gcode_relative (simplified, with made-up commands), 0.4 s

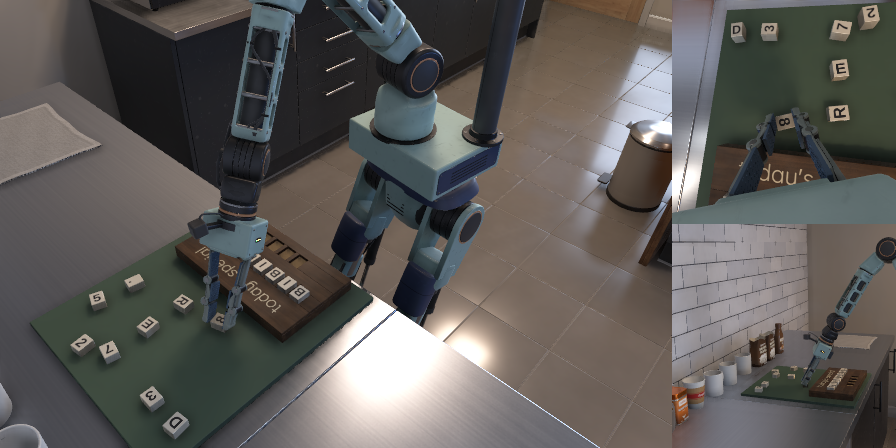R 582 117 45, 42 20 -89, 44 -90 0, 29. Base. Camera 842 745 806, -49 -59 -65, -77 63 1

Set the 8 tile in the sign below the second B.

G91 G1 X-3.5 Y-0.7 Z18.1 A0.0 B0.0 C1.0 S20.9
